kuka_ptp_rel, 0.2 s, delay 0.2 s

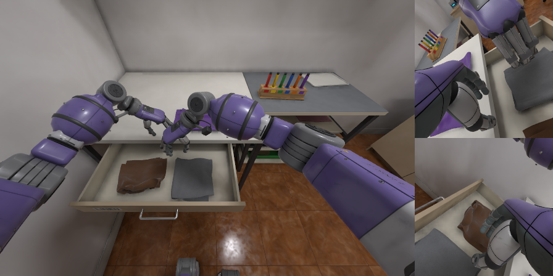R joints 88 11 -74 76 88 -66 -46, 472 115 892, 0 0 -100, -20 98 0, 40, tips 15 19 124, 21 75 125, 4 74 125, -12 75 122. L joints 74 37 -39 70 84 -80 -64, 570 204 894, 4 1 -100, -20 98 0, 40, tips 15 -19 125, 23 -74 125, 6 -74 126, -10 -40 66. Torso joints 447. Base. Head 0 49. Camera 158 0 1329, 66 0 -75, 0 -100 0

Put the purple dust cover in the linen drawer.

R: PTP_REL {A1 -0.01, A2 -0.07, A3 0.06, A4 -0.36, A5 0.15, A6 -0.05, A7 -0.32}
R: GRIP(40.5)
L: PTP_REL {A1 0.22, A2 -0.32, A3 -0.10, A4 -0.69, A5 -0.08, A6 0.00, A7 -0.32}
L: GRIP(40.1)
SET_base({forward 28.2, left -1.5, turn_left -1.82})
